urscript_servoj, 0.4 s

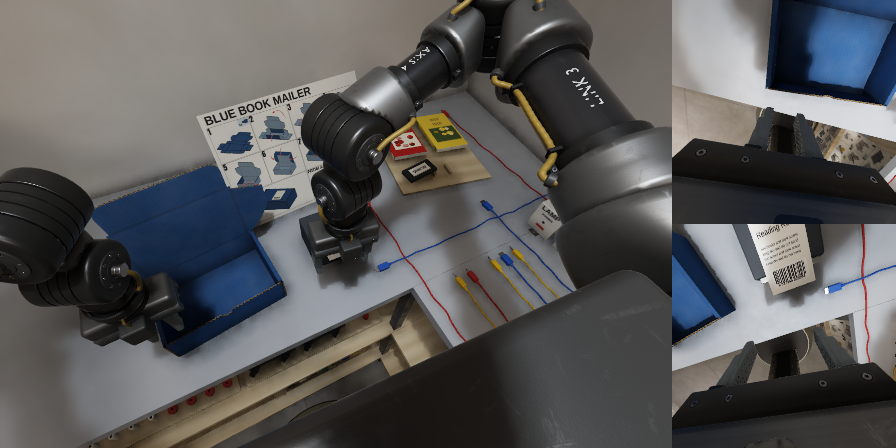R joints 102 20 -113 131 -69 -5 22, 391 -148 162, 3 1 -100, -6 -100 -1, 80. L joints 103 23 -114 135 -69 -6 25, 380 172 162, 3 0 -100, 11 -99 1, 30. Torso joints 782. Base. Camera 120 -27 670, 56 -23 -80, -37 -93 0
servoj([1.7857, 0.3462, -1.9645, 2.2864, -1.2026, -0.0826, 0.3780]) # right
rq_move(70) # right
servoj([1.7913, 0.4046, -1.9812, 2.3545, -1.2080, -0.1092, 0.4382]) # left
rq_move(186) # left
set_torso([0.782])
set_base([0.000, 0.000, 0.0000])

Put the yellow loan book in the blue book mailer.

servoj([1.7854, 0.3506, -1.9652, 2.2900, -1.2022, -0.0854, 0.3770]) # right
servoj([1.7918, 0.4014, -1.9809, 2.3541, -1.2088, -0.1081, 0.4410]) # left
set_base([0.001, 0.000, 0.1170])
